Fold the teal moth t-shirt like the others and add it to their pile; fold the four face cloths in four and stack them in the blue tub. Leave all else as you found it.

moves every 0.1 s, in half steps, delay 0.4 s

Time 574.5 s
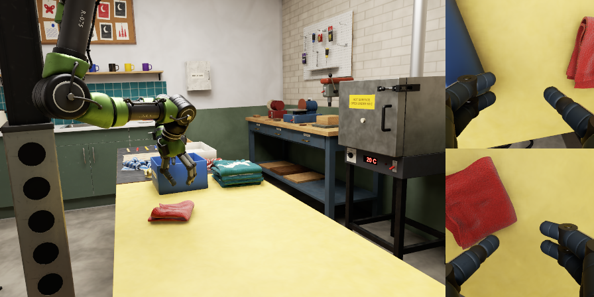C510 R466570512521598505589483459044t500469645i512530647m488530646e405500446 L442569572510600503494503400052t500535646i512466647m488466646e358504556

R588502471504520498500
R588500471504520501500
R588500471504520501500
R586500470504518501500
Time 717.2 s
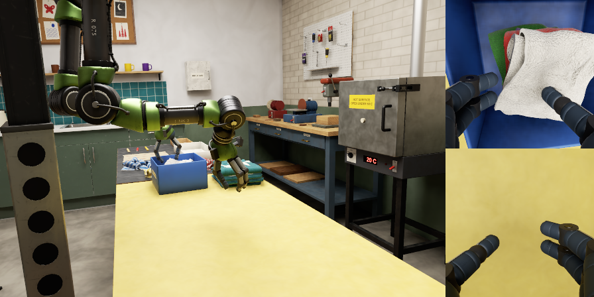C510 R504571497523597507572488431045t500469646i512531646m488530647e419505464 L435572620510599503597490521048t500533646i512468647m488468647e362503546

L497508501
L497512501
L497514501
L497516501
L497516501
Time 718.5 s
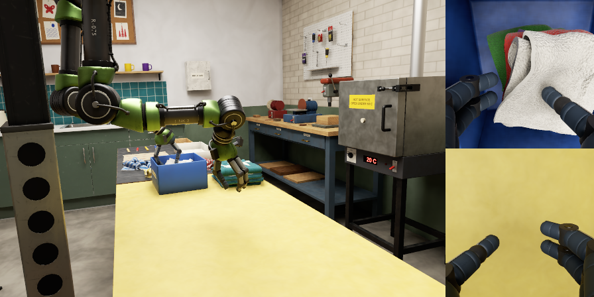C510 R503571497523597507572488431045t500469646i512531646m488530647e419505464 L435578620510599503597490521048t500533646i512468647m488468647e363504547

L498502499
Lt500501500
hold
hold
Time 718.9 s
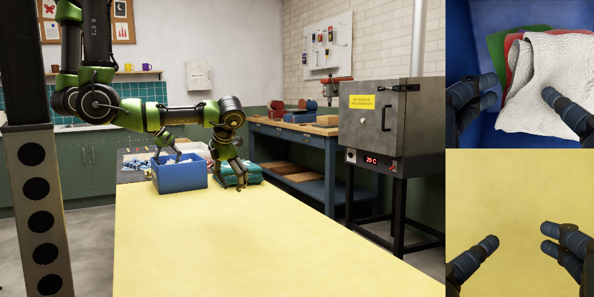C510 R503571497523597507572488431045t500469646i512531646m488530647e419505464 L435580620510599503597490521048t500533646i512468647m488468647e363504547

hold
L500500500t500496500i500504500m500505500
L503498499t500495500i500505500m500506500
L504498501t500495500i500505500
L504498501t500495500i500505500m500506500
L504500501t500495500i500505500m500506500
L504500501t500495500i500505500m500506500
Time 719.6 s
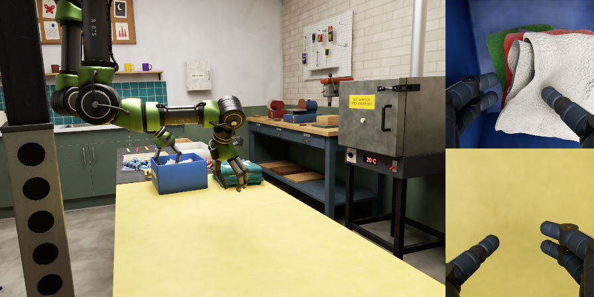C510 R503571497523597507572488431045t500469646i512531646m488530647e419505464 L435580620510599503597490521043t500530646i512471647m488471647e363504548

L507500500t500495500i500505500m500506500
L506498502t500495500i500505500m500506500
L506498502t500495500i500505500m500506500
L504498501t500494500i500505500m500506500
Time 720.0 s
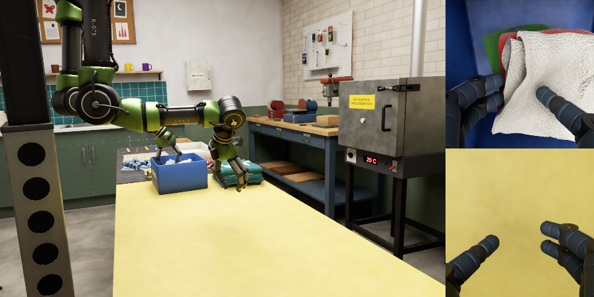C510 R504571497523597507572488431045t500469646i512531646m488530647e419505464 L436580621510599503597490521031t500525646i512476647m488477647e363504548

L504498501t500494500i500505500m500506500
L504498501t500494500i500505500m500506500
L506498502t500494500i500505500m500507500
L506500502t500493499i500505500m500507499
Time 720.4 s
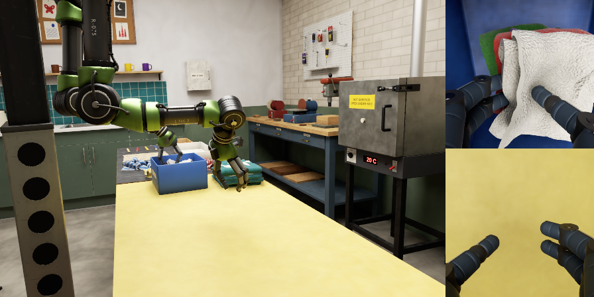C510 R504571497523597507572488431045t500469646i512531646m488530647e419505464 L437580621510599503597490521021t500520646i512482647m488484647e364504549

L506500499t500493499i500506500m500508499
L506498499t500495499i500506500m500508499
L503498499t500498499i500507499m500508499
Li500508499m500503499
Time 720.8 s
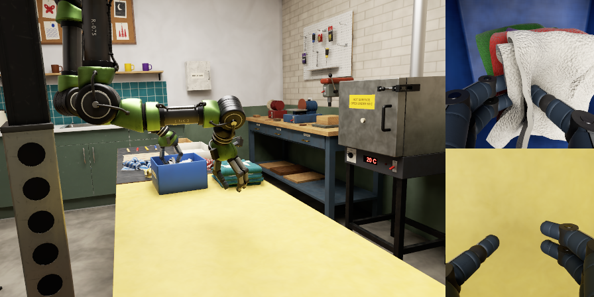C510 R504571497523597507572488431045t500469646i512531646m488530647e419505464 L438580621510599503597490521012t500516646i512486647m488488648e364504550

Li500508499m500502498
Li500508499
Li500508499
Lt500492497i500507497m500507497
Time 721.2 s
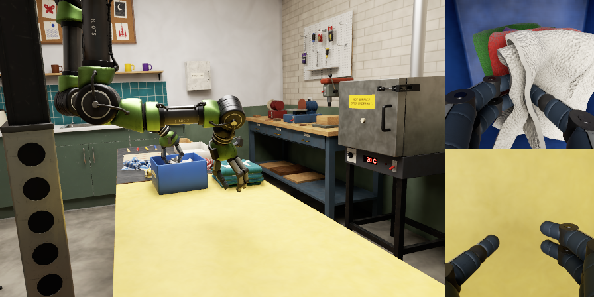C510 R503571497523597507572488431045t500469646i512531646m488530647e419505464 L439580621510599503597490521009t500516647i512489648m488491649e365504550

Lt500482492i500513493m500515494
Lt500473486i500520489m500522490
Lt500471484i500522487m500523488
Li500521488m500522489
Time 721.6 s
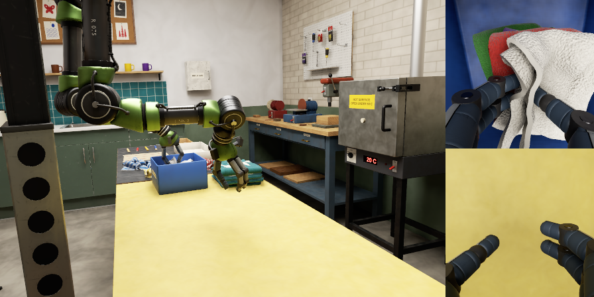C510 R503571497523597507572488431045t500469646i512531646m488530647e419505464 L439580621510599503597490521008t500517647i512493648m488490648e365504551

hold
Lt500472485
hold
hold
